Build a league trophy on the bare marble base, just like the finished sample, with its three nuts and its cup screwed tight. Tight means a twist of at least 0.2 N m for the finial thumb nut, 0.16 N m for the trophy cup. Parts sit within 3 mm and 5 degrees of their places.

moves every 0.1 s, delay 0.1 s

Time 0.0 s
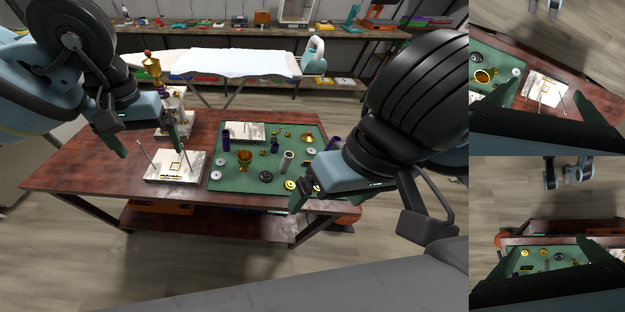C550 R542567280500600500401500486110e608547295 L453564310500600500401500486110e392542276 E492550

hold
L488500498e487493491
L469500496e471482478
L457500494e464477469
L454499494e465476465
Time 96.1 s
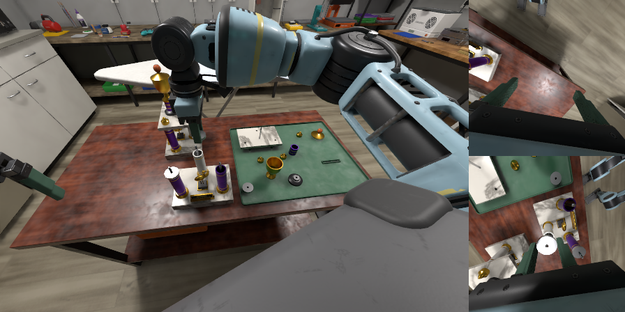C550 R473570333500600499508499400038e548524326 L403567278500600500410500456110e370531211 E474549

R494492500
hold
hold
hold
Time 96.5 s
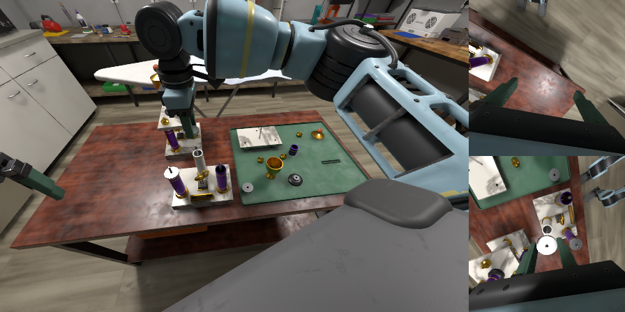C550 R471568333500600500508499400038e546523325 L403567278500600500410500456110e370531211 E474549

R500513500
R500526499
R500528500
R500524500501500500500
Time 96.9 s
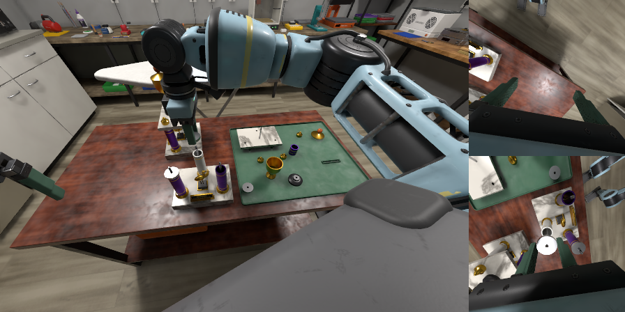C550 R471576333500600499508499400038e547527326 L403567278500600500410500456110e370531211 E474549

R500524499e502508501
R500525500
R500523500
R500520500
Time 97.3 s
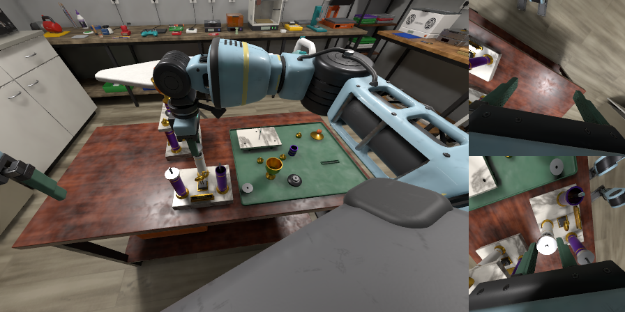C550 R471588333500600500508500400038e547533327 L403568278500600500410500456110e370531211 E474549

R500510500
hold
hold
hold
R500501501500500500515
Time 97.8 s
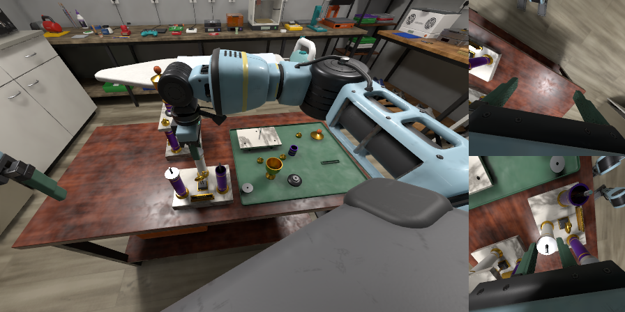C550 R471590333500600500508500400038e547534327 L403568278500600500410500456110e370531211 E474549

hold
hold
hold
R501493499
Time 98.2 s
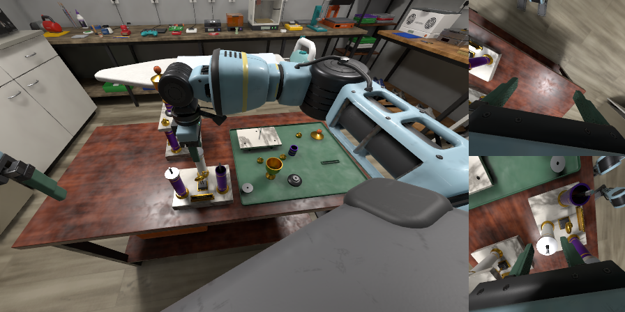C550 R471590333500600500508500400053e547534327 L403568278500600500410500456110e370531211 E474549

R501480499
R510473497
R525474491
R539481487e538488503 Le500500501
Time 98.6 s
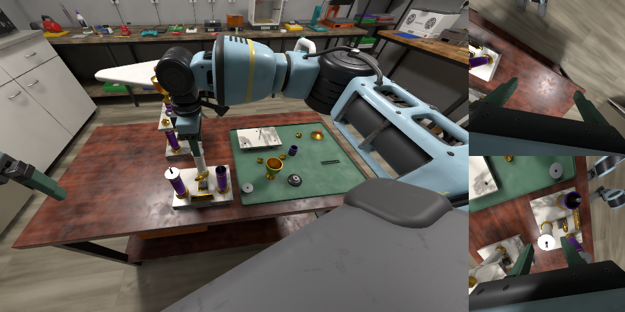C550 R476581331500600501508501400053e553530328 L403568278500600500410500456110e370531211 E474549

R546489485
R550496483
R550499483
R547507484
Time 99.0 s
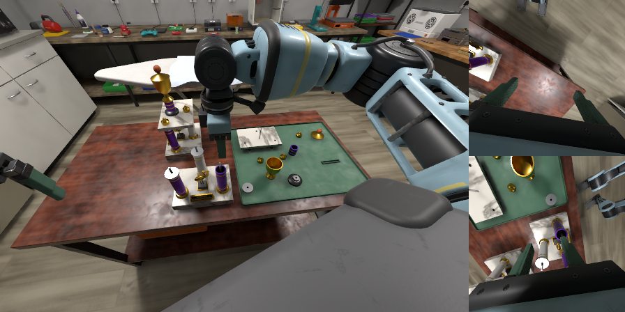C550 R497577324500600501508501400053e574528327 L403567278500600500410500456110e370531211 E474549

R542521485
R531535489e531514494
R517545495499500499500
R506550498
